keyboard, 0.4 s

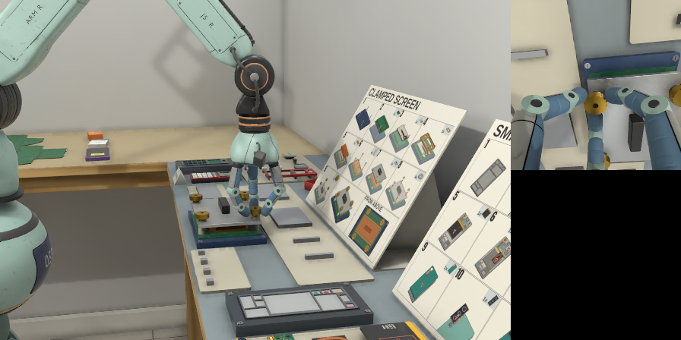R -3 349 1137, 0 100 0, -91 0 42, 25, tips 0 -20 147, 17 10 146, -18 10 147. Base. Camera 410, 0 24 97, 100 1 0

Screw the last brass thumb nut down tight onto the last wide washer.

> q8 x16 thumb 0 3 -1 index -3 -2 -1 middle 4 -3 -2
